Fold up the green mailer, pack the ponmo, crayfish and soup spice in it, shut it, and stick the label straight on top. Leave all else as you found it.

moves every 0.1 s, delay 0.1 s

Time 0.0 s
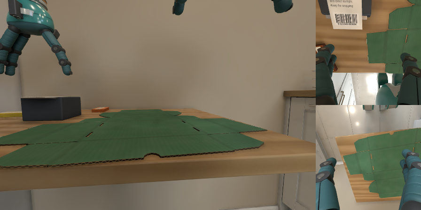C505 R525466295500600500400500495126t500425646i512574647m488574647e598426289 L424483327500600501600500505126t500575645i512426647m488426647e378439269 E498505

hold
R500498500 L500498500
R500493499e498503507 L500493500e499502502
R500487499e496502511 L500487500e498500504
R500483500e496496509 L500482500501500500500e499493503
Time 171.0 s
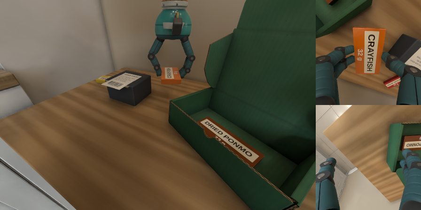C535 R562523251497600504448495585126t500425646i512574647m488574646e609462189 L508531337500600501400500501049t500533645i512467646m488467646e434472338 E546535

L507499450499485501500
L516499452499485500500
L524500455499486500500e539511500
L530500459500486500500
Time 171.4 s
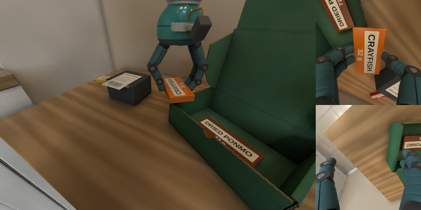C535 R562523251497600504448495585126t500425646i512574647m488574646e608462189 L513531312500600500403500476049t500533645i512467646m488467646e446477339 E546535

L538500468500485500500
L543501478499486500500
L544505488500487500500
L540512494500489500500
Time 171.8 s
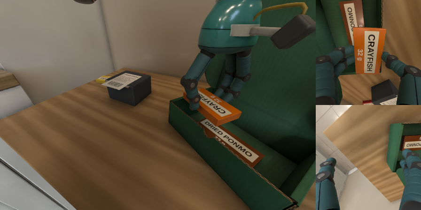C535 R562523251497600504448495585126t500425646i512574647m488574646e608462189 L528531300500600500409499458049t500533645i512467646m488467646e463481336 E546535

L525528497500493499500
L509542499
L500539501
L499527500
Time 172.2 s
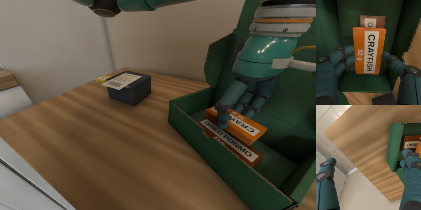C535 R562524251497600504448495585126t500425646i512574647m488574646e608462189 L539543299499600500415499448049t500533645i512467646m488467646e472488331 E546535

L500514500
hold
hold
hold
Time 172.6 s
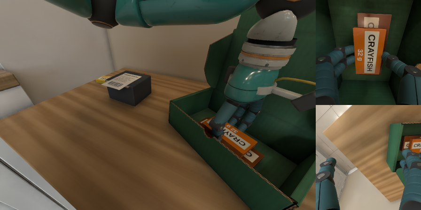C535 R562523251497600504448495585126t500425646i512574647m488574646e608462189 L539550299500600500414500448049t500534645i512467646m488467646e471491331 E546535

Lt500494499i500504500m500504500
Lt500501500i500501500m500501500
Lt500502500i500499500m500499500
Lt500502500i500497500m500497500
Lt500503500i500496500m500496500
Lt500507500i500493500m500493500
hold
Lt500504500
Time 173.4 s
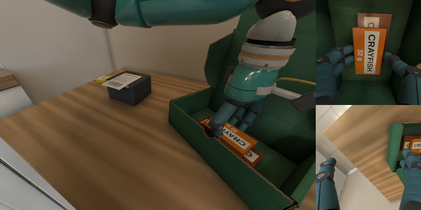C535 R562523251497600504448495585126t500425646i512574647m488574646e608462189 L539550299500600500414500448059t500539645i512462646m488463647e471491331 E546535

hold
hold
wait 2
L500478500t500508500i500492500m500492500
L498457500t500509500i500491500m500491500
